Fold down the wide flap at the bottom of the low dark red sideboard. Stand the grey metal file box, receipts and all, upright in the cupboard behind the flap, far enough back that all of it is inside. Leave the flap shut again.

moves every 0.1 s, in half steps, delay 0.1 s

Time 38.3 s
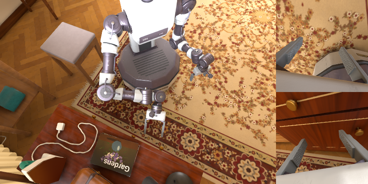C567 R500745279484544412402500518095e437701333 L590787394500600500406500466104e552750455

hold
hold
hold
hold
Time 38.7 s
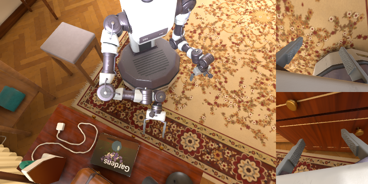C567 R500745279484544412402500518104e437701334 L590787394500600500406500466104e552750455

hold
hold
hold
hold
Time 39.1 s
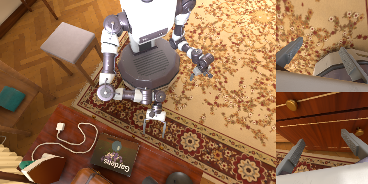C567 R500745279484544412402500518104e437701334 L590787394500600500406500466104e552750455

done
